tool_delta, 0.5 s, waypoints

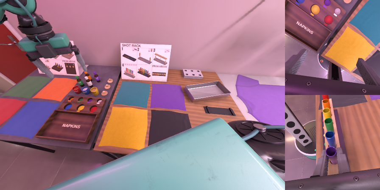R 599 476 92, -77 64 8, 9 -1 100, 19. L -291 226 308, 0 100 0, 94 0 35, 110. Base. Camera 1418, 0 77 64, 100 0 0

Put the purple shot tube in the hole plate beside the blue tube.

R495500504500500500496 B500500500
